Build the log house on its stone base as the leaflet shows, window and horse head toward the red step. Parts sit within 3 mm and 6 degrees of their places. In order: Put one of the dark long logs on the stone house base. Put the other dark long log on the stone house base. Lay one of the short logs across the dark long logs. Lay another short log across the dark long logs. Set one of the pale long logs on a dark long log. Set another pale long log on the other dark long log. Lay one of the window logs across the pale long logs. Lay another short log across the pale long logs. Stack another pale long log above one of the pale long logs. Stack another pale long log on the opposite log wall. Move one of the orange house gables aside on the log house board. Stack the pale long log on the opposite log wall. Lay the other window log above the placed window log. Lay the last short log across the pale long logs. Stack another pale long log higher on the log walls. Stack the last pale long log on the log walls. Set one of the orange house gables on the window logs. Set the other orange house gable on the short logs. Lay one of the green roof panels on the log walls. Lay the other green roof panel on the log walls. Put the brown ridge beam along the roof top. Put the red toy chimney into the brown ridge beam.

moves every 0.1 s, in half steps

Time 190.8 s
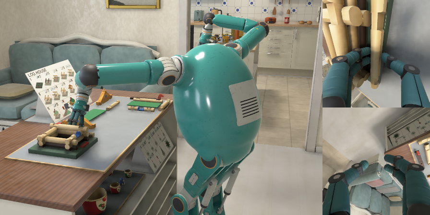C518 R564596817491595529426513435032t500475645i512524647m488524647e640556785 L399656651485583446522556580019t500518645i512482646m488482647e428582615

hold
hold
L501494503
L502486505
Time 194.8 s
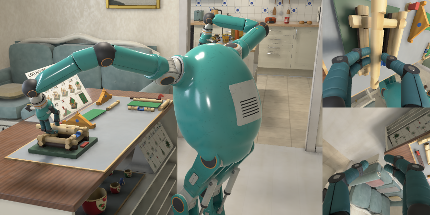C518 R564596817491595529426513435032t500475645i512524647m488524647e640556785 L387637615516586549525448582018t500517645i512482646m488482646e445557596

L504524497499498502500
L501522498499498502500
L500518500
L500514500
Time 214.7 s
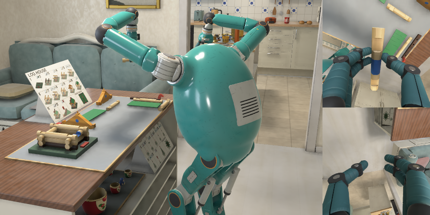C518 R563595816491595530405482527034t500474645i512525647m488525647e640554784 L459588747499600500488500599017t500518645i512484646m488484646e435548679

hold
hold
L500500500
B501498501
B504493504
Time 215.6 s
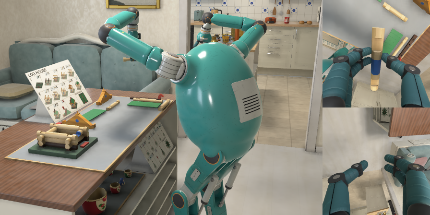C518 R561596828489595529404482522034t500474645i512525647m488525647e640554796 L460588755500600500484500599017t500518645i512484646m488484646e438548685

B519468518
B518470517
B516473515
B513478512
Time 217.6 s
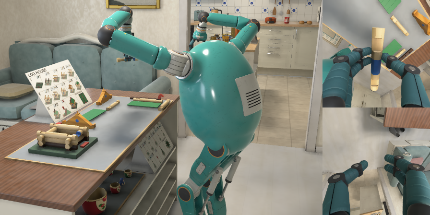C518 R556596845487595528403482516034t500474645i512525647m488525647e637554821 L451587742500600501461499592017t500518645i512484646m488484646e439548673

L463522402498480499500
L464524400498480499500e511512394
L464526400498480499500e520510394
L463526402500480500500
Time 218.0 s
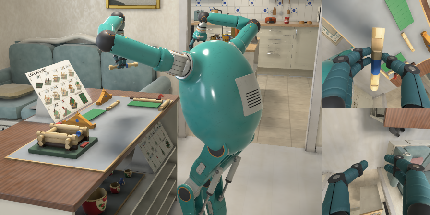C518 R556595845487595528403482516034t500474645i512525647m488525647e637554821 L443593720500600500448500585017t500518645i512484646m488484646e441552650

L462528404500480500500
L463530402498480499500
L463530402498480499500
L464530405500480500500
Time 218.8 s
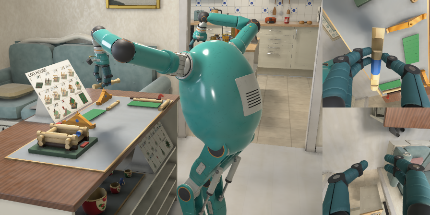C518 R556596845487595528403482516034t500474645i512525647m488525647e637554821 L428607678501600500425501566017t500518645i512484646m488484646e462556615

L462534404499480502500e553508455
L464534405499480502500e549504464
L464536405500480500500e543500470
L465538407500480500500e535502477
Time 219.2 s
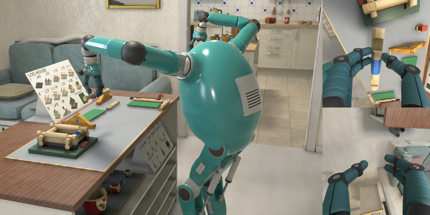C518 R556595845487595528403482516034t500474645i512525647m488525647e637554821 L420614657501600501416501554017t500518645i512484646m488484646e473558606

L463538407499480502500
L466540406498480499500
L465540407498482499500
L464542409499482502500e509504495
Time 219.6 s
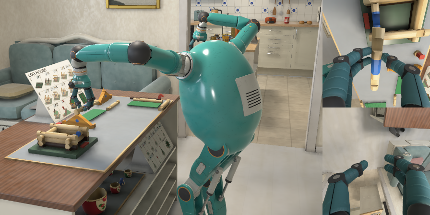C518 R556596845487595528403482516034t500474645i512525647m488525647e637554821 L412623636502600500409502541017t500518645i512484646m488484646e478557603

L466542410499480502500e504508495
L471540422500484500500
L476536435500488500500
L481532456499490502500
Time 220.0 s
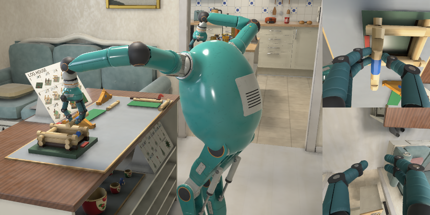C518 R556595845487595528403482516034t500474645i512525647m488525647e637554821 L406632620502600501405501530017t500518645i512484646m488484646e477558603

L488524474499494502500
L495514487
hold
hold
hold
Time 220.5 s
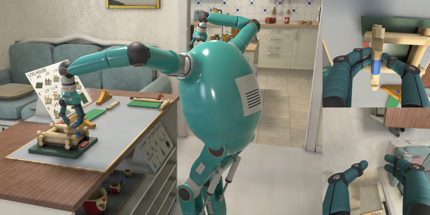C518 R556596845487595528403482516034t500474645i512525647m488525647e637554821 L405634617501600501404501529017t500518645i512484646m488484646e476558604

L502512501498498504500
L503524499497498505500
L503526499497498505500
L503522499
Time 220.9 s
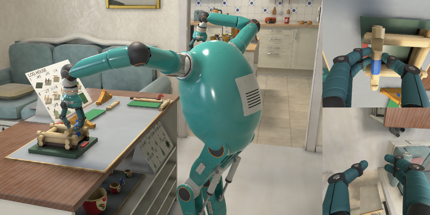C518 R556596845487595528403482516034t500474645i512525647m488525647e637554821 L406638617498600499404499528017t500518645i512484646m488484646e477558604

L500518500
L499516502t500489496i500507498m500507498
L500512500
L500506500
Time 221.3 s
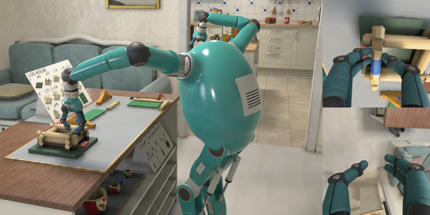C518 R556596845487595528403482516034t500474645i512525647m488525647e637554821 L406642617498600499404498528017t500518645i512484646m488484646e476558604

L500502500
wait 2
Lt500495498i500504499m500504499
Lt500501500i500501500m500501500
Lt500502500i500498500m500498500
Lt500502500i500497500m500497500
Lt500503500i500496500m500496500
Lt500504500i500495500m500495500
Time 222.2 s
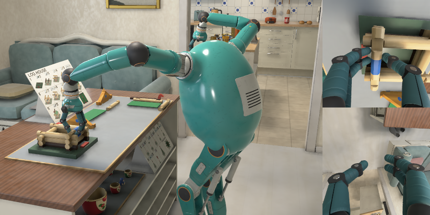C518 R556596845487595528403482516034t500474645i512525647m488525647e637554821 L406642617498600499404498528023t500521645i512481647m488481647e476558604

hold
Li500497500m500497500
hold
Lm500499500
L500496500
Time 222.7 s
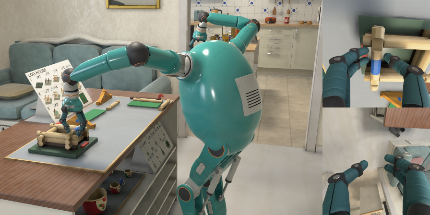C518 R556596845487595528403482516034t500474645i512525647m488525647e637554821 L406642617498600499404498528030t500524645i512477647m488477647e476558604

L500486500e507506495
L501470503
L502454510
L506454534
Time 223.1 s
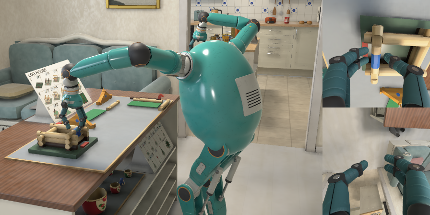C518 R556595845487595528403482516034t500474645i512525647m488525647e637554821 L406636618498600499404498528030t500524645i512477647m488477647e478558603

L511464570
L514476596
L515488607e476502513
L517496612e467506517
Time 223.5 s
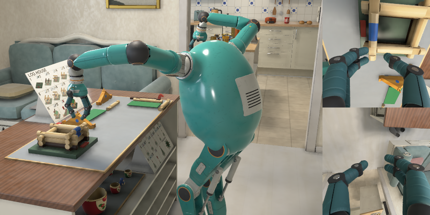C518 R556596845487595528403482516034t500474645i512525647m488525647e637554821 L409630637498600499404498528030t500524645i512477647m488477647e475557605

L517500612e460504523
L517504612501500498500
L517506612
L516508610
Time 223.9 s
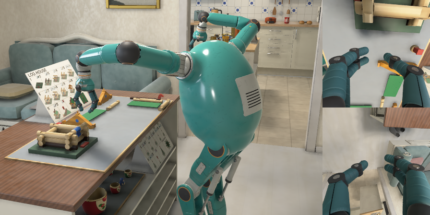C518 R556595845487595528403482516034t500474645i512525647m488525647e637554821 L412631661498600498404499528030t500524645i512477647m488477647e465558611

L516508610503502499500
L516510610
L517512612501500498500
L515514612
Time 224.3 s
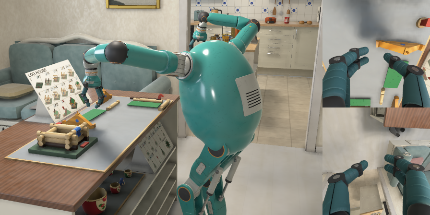C518 R556595845487595528403482516034t500474645i512525647m488525647e637554821 L415633685499600499404499528030t500524645i512477647m488477647e453560623

L515514612
L518516611e449506582
L518516611503502499500
L515514607
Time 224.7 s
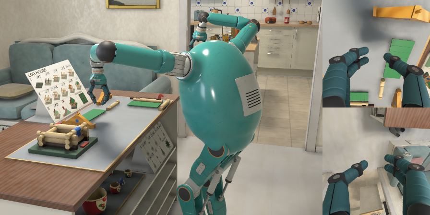C518 R556596845487595528403482516034t500474645i512525647m488525647e636554821 L419636709499600499404499528030t500524645i512477647m488477647e441562641

L516518610
L516518610
L516520610
L516522610
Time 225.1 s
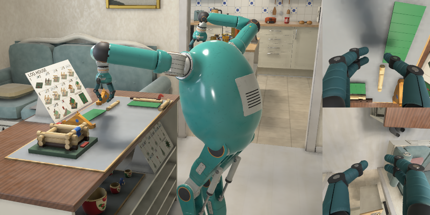C518 R556595845488595528403482516034t500474645i512525647m488525647e637554821 L422640733499600499404500529030t500524645i512477647m488477647e434566662

L517522608
L517522608e500518606
L515524607503500499500e508518604
L514526600
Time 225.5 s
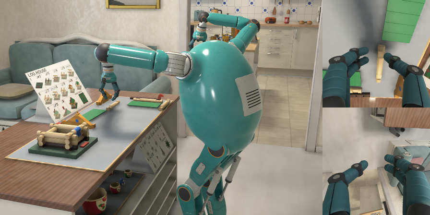C518 R556595845487595528403482516034t500474645i512525647m488525647e637554821 L425645757500600500404500529030t500524645i512477647m488477647e434570685

L512528586
L509526564
L506524543
L504518524
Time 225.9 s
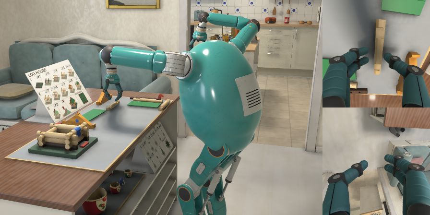C518 R556596845487595528403482516034t500474645i512525647m488525647e637554821 L427651772500600500404500529030t500524645i512477647m488477647e437575700

hold
L500500500500500500500
hold
L500500500
L497508501
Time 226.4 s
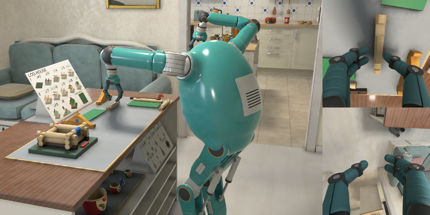C518 R556596845487595528403482516034t500474645i512525647m488525647e637554821 L428652773500600500404500529030t500524645i512477647m488477647e438576701

L493520501
L491530500497500501500
L493534501
L497530501
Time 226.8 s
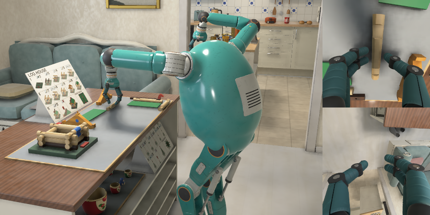C518 R556596845487595528403482516034t500474645i512525647m488525647e637554821 L426658773500600499404500529030t500524645i512477647m488477647e438579703

L500520500
L500510500
L500504500
hold
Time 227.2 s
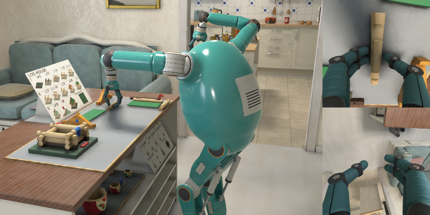C518 R556596845487595528403482516034t500474645i512525647m488525647e637554821 L426661773500600499404500529030t500524645i512477647m488477647e438581703

hold
Lt500495500i500505500m500505500
hold
Li500505500m500505500
Lt500495500i500505500m500505500
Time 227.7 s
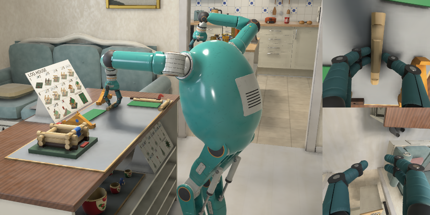C518 R556596845487595528403482516034t500474645i512525647m488525647e637554821 L426661773500600499404500529021t500520645i512481647m488481647e438581703

Lt500496500i500505500m500505500
Lt500501500i500502500m500501500
Lt500497499i500503499m500503499
Lt500492496i500506497m500506497
Lt500488496i500508497m500508497
Lt500489496
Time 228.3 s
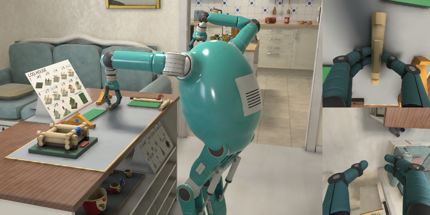C518 R556596845487595528403482516034t500474645i512525647m488525647e637554821 L426661773500600499404500529018t500518645i512483646m488483646e438581703

L500494500
L500484500m500508497
L498468495i500508497
L496452485
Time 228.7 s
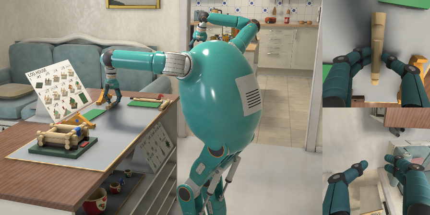C518 R556596845487595528403482516034t500474645i512525647m488525647e637554821 L426657773500600499404500529017t500518645i512483646m488483646e438579702

L488444465
L478448436
L468454414
L466460406
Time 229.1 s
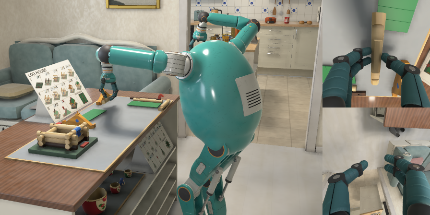C518 R556596845487595528403482516034t500474645i512525647m488525647e637554821 L421646760499600499404500529017t500518645i512484646m488483646e434572689

L465466403
L466470404e498474408
L464474400e503474411
L465476403
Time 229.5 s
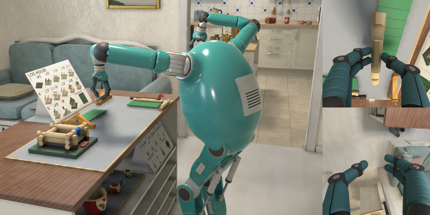C518 R556596845487595528403482516034t500474645i512525647m488525647e637554821 L414639739499600499404500529017t500518645i512484646m488484646e433566669

L465478403500500500500
L464478400
L464480400
L465482399
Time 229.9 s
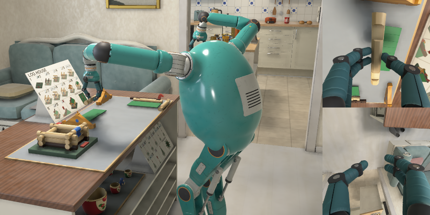C518 R556595845487595528403482516034t500474645i512525647m488525647e637554821 L406634717499600500404500529017t500518645i512484646m488484646e437564650

L464482400
L464484400
L462486399
L462488399
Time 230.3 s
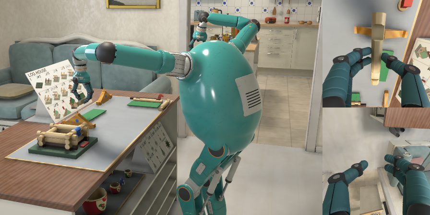C518 R556596845487595528403482516034t500474645i512525647m488525647e637554821 L398631695500600500404500529017t500518645i512484646m488484646e443562636

L465488399
L465488399
L464492400
L462494399
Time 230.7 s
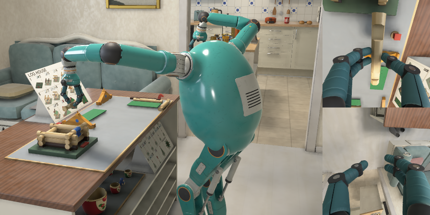C518 R556596845487595528403482516034t500474645i512525647m488525647e637554821 L391629673500600500404500529017t500518645i512484646m488484646e449561627

L463496398
L463496398
L463500398
L464506400
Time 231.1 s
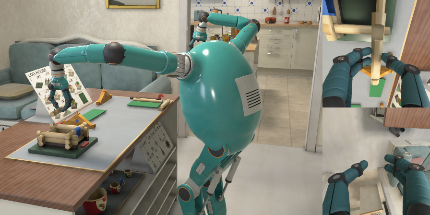C518 R556595845487595528403482516034t500474645i512525647m488525647e637554821 L383628651500600500404500529017t500518645i512484646m488484646e452561623

L466512406
L469518421
L479524443
L488526465
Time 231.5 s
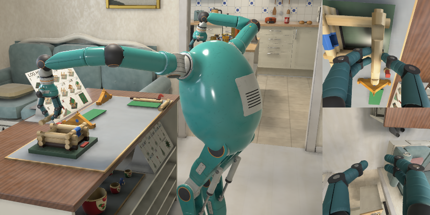C518 R556596845487595528403482516034t500474645i512525647m488525647e637554821 L377632634500600500404500529017t500518645i512484646m488484646e450563625

L493520481
L498510495
L500502500
L500500500
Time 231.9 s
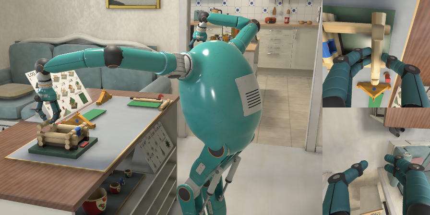C518 R556596845487595528403482516034t500474645i512525647m488525647e637554821 L376634631500600499404500529017t500518645i512484646m488484646e449564625

hold
L499506502
L499518502501500498500
L500524500499500497500
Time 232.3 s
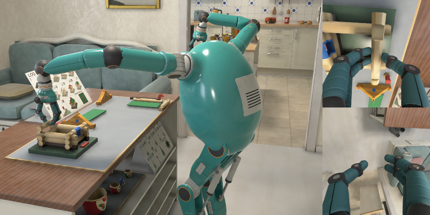C518 R556596845487595528403482516034t500474645i512525647m488525647e637554821 L376637632501600500404501529017t500518645i512484646m488484646e449565626

L498522499
L498520499
L500516500
L500512500
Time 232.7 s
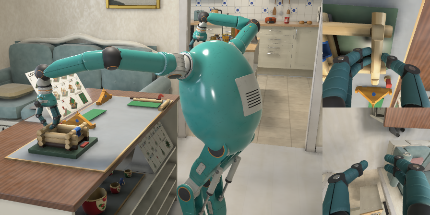C518 R556596845487595528403482516034t500474645i512525647m488525647e637554821 L376641631501600499404501529017t500518645i512484646m488484646e448566627

L500508500
L500504500
hold
hold
hold
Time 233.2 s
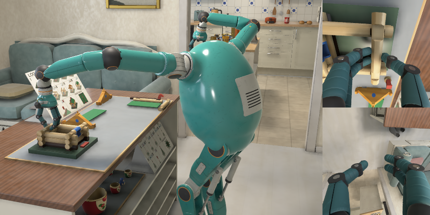C518 R556596845487595528403482516034t500474645i512525647m488525647e637554821 L376642631501600499404501529017t500518645i512483646m488484646e448566627

Lt500495498i500504499m500504499
Lt500499500i500501500m500501500
Lt500502500i500498500m500498500
Lt500503500i500497500m500497500
Lt500504500i500496500m500496500
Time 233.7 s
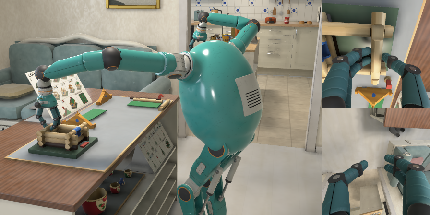C518 R556596845487595528403482516034t500474645i512525647m488525647e637554821 L376642631501600499404501529021t500520645i512482647m488482647e448566627

hold
Li500497500m500497500
L500502500i500498500m500498500
L500496500t500501500
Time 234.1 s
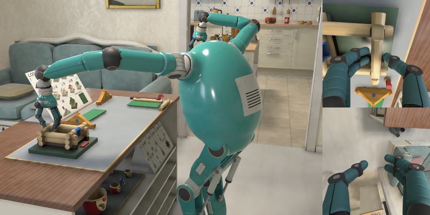C518 R556596845487595528403482516034t500474645i512525647m488525647e637554821 L376642631501600499404501529028t500523645i512478647m488478647e448566627

L500486500i500499500m500499500
L504472502
L507456508
L523452527
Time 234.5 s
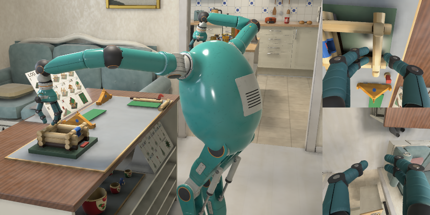C518 R556596845487595528403482516034t500474645i512525647m488525647e637554821 L377634633501600499404501529029t500524645i512477647m488477647e449565625

L546462551502500501500
L562476570
L571486579
L572494581502500501500
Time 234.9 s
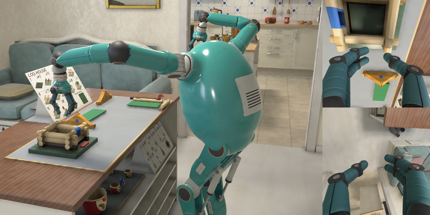C518 R556596845487595528403482516034t500474645i512525647m488525647e637554821 L390630648500600500404500529029t500524645i512477647m488477647e457559619

L572496581501500503500
L572500581
L574502582
L572504581502500501500
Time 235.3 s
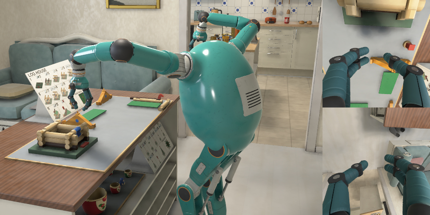C518 R556596845487595528403482516034t500474645i512525647m488525647e637554821 L406630666498600499404498529029t500524645i512477647m488477647e460557616

L570504580
L572506581
L573508579502500501500
L573508579
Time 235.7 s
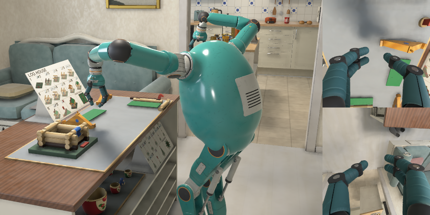C518 R556596845487595528403482516034t500474645i512525647m488525647e637554821 L421631684496600500404496529029t500524645i512477647m488477647e458557618

L572508581
L570508580502500501500
L572510581e457516548
L572510581502500501500e453514560
